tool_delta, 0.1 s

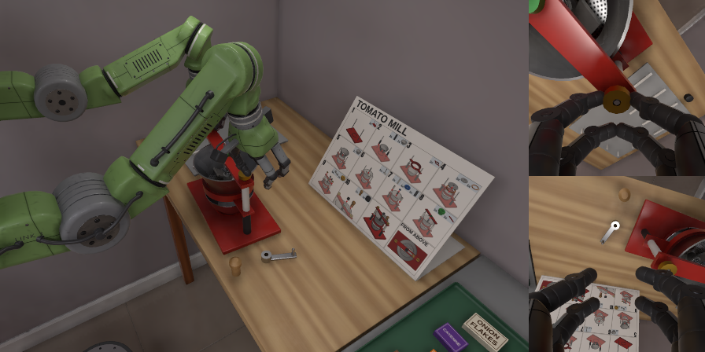R -5 499 595, 18 97 19, -73 0 69, 40, tips 18 -28 146, 18 28 147, -18 28 146, -18 -28 146. L -149 569 897, 4 98 18, -97 0 23, 22, tips 18 18 146, 18 -19 147, -18 -6 142, -18 6 142. Base. Camera 794, 0 65 76, 100 0 0

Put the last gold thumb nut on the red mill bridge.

R493536519500512500493t500504499i500494499m500495499r500505499 L501500500500500500485t500482493i500526489m500510496r500490496 B500500500
